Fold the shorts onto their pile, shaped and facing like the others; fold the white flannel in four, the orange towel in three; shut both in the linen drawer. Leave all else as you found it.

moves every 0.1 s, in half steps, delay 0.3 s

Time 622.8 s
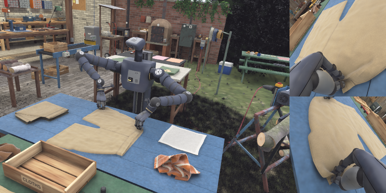C523 R428709659500600500529500404000t516536625i522550626m509552626r487547622l473549610e366617720 L506709590500600500589500545002t515467626i522452625m504447625r487452622l473451610e597663641

R498474496 L500492497i496525486
R497460493i496474487 L500482497
R497452491 L501476496t507454474m501514493
R496448488 L499472494
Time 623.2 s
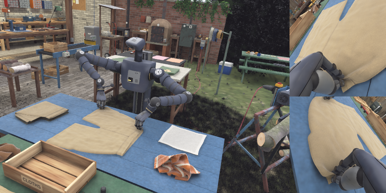C523 R428708658500600500529500404000t514537625i521551626m504553627r489542619l473549610e366616721 L506709590500600501589500545000t515464625i522450626m504447626r487452622l473451610e596663640

R495448487t507546473i496474486m502484491 L497474493
R494450484 L496476492
R493452483e521458515 L496476492
R491452482e512474518 L496478495
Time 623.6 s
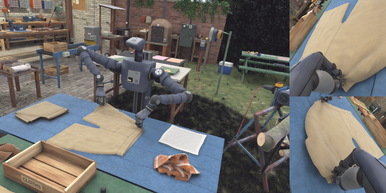C523 R428699656500600500529500404000t514537625i522550626m504553627r489542619l473549610e369606723 L506705589500600501589500545000t515463625i522450626m501448625r487452622l473451610e596662640

R491454482e505484518 L496478495
R490454479m504485492e500492514 L496478492
R492456477e496502512 L495482489
R491456474e492510509 L495482489
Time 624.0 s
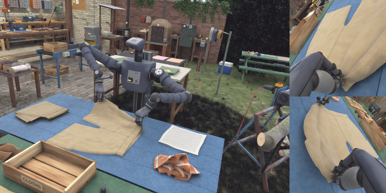C523 R426687652500600500529500404000t514537625i522551626m501552626r489542619l473549610e374597727 L505699587500600501589500545000t515463625i522449626m501448625r487452622l473451610e595661638

R488458472m501483491 L495482489
R486460471 L495482489
R487460469 L495482489
R487460466t507546474 L494482488
